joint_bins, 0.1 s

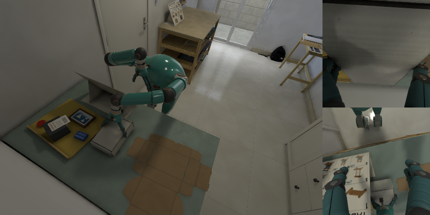R joints 145 30 -53 86 116 -115 9, 366 66 1090, 0 0 -100, 0 100 0, 126, tips 0 -75 146, 12 74 147, -12 74 147. L joints 140 47 -98 70 -82 76 151, 687 102 927, 33 5 -94, -17 99 0, 126, tips 0 86 138, 12 -89 136, -12 -86 139. Torso joints 328. Base. Camera 975 615 1794, -56 -34 -75, -59 81 7

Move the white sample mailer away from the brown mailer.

128 128 128 128 128 128 128 255 128 128 128 128 128 128 128 128 128 127 128 128 128 127 127 129 255 128 128 128 128 128 128 128 128 128 128 128 128 128
